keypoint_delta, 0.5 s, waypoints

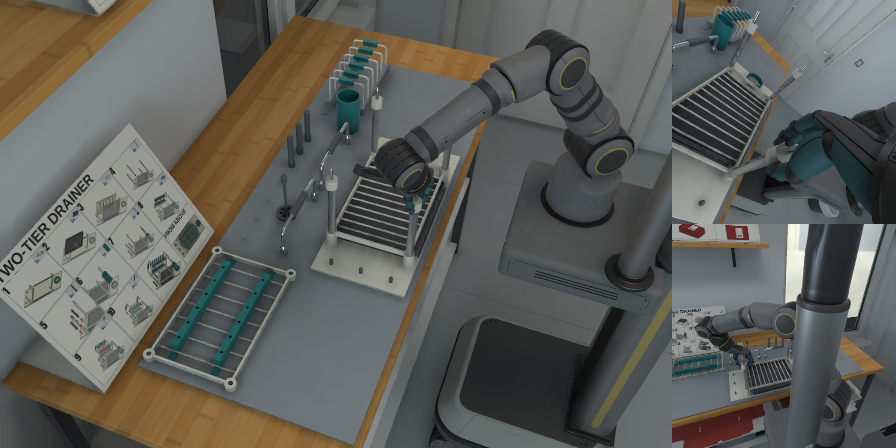R 149 941 910, 0 100 0, 57 0 82, 21, tips 10 21 104, 20 55 105, 6 55 106. Base. Camera 1141, 0 74 67, 100 0 0

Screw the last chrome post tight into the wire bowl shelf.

R499500500535499484468499517t502496500i500505500m500507499 B500500500
